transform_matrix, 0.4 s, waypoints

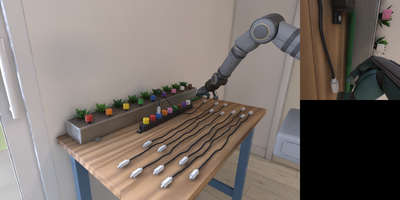R 599 -225 36, 10 -70 -71, 98 17 -3, 14, tips 13 21 104, 13 58 105, 6 37 62. Base. Camera 128 773 354, 65 -70 -30, -73 -68 -1
matrix: -0.142 0.985 0.099 0.599 0.692 0.170 -0.702 -0.225 -0.708 -0.031 -0.706 0.036; gripper: 0.014; thumb: 0.013 0.021 0.104; index: 0.013 0.058 0.105; middle: 0.006 0.037 0.062
base: 0.000 0.000 0.000

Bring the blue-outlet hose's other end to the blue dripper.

matrix: -0.142 0.985 0.099 0.600 0.692 0.171 -0.702 -0.229 -0.708 -0.031 -0.706 0.007; index: 0.013 0.057 0.105; middle: 0.005 0.037 0.062
